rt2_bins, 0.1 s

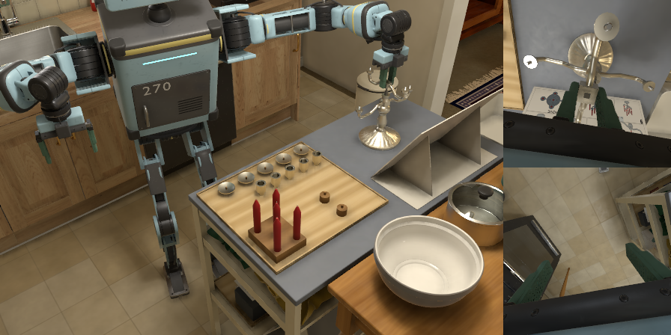R 379 -346 290, 0 0 -100, 0 100 0, 110. L 343 673 237, 0 0 -100, -18 98 0, 26. Base. Camera 1551 -259 1077, -73 26 -63, 37 93 -4

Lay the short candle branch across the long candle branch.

0 128 128 128 128 128 128 0 127 130 127 128 128 128 254 128 128 128
